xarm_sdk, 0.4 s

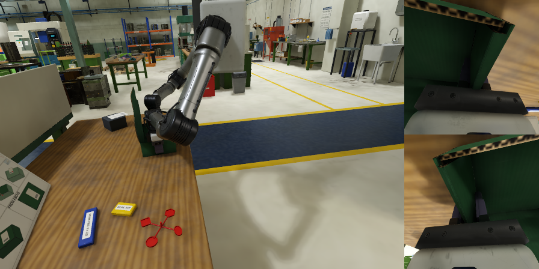R 382 -58 836, 0 1 -100, -24 97 1, 17. L 326 177 827, 0 0 -100, -23 97 0, 9. Base. Camera 77 1099 1332, 3 -90 -43, -100 -1 -6
right.set_servo_cartesian([381.7, -58.3, 835.8, 179.6, -0.1, -166.4])
right.set_gripper_position(157)
left.set_servo_cartesian([326.0, 176.8, 826.6, -179.8, 0.0, -166.5])
left.set_gripper_position(80)
base.move(0.0, 0.0, 0.0)

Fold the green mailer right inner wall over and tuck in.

right.set_servo_cartesian([383.3, -69.1, 830.2, 180.1, 0.0, -166.4])
right.set_gripper_position(131)
left.set_servo_cartesian([324.3, 180.6, 821.6, -180.0, 0.0, -166.6])
left.set_gripper_position(0)
base.move(0.1, 0.0, 0.0)
